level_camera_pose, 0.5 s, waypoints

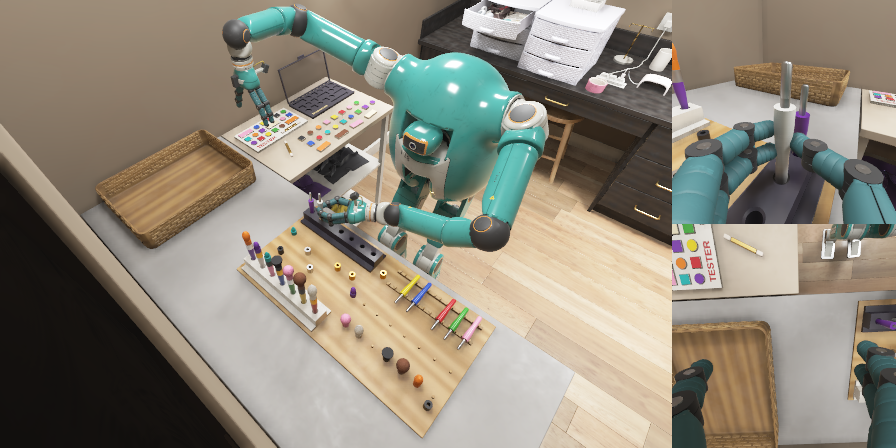R -277 642 1014, 0 100 0, 74 0 -67, 126, tips 0 -75 146, 12 74 147, -12 74 147. L -63 861 791, -96 14 25, 25 1 97, 10, tips 0 13 145, 12 -15 146, -12 -13 146. Base. Camera 955, -2 76 64, 100 2 0
R431660504500600500574500433126t500500500i500500500m500500500 L484715448404514525525501597010t500500500i500500500m500500500 B500500500

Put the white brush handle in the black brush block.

L484721448404514525525501597000t500498499i500501499m500501500
